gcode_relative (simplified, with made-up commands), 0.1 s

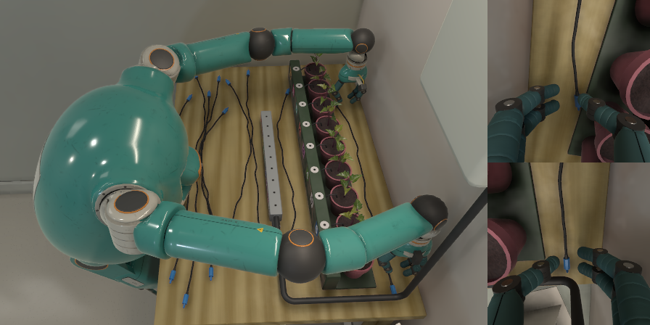R 667 -247 61, 1 -6 -100, 100 1 1, 23, tips 0 -21 145, 12 19 147, -12 19 147. L 657 360 58, 0 5 -100, -99 -16 -1, 23, tips 0 20 145, 12 -20 147, -12 -19 146. Base. Camera 281 -652 1009, 2 62 -78, 100 -4 -1

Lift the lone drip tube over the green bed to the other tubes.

T1 G91 G1 X0.1 Y-0.1 Z-7.6 A0.0 B0.0 C0.0 S22.4
T2 G91 G1 X-0.8 Y-0.8 Z-7.9 A0.0 B0.0 C0.0 S23.1
